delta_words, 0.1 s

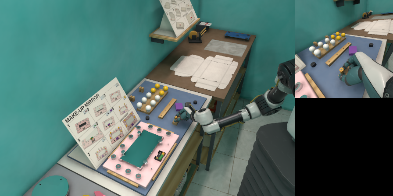R 139 971 1088, -70 71 12, 17 0 98, 1, tips 15 34 124, 17 58 125, 7 44 72, -10 40 63, -21 39 57. Base. Camera 1024, -2 60 80, 100 3 0

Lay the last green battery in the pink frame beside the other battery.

R left 3 up 22 near 5 tipaway 1 ccw 2 tipright 3 close 1t502516494i502485494m500500497r500500497l501500498 B500500500
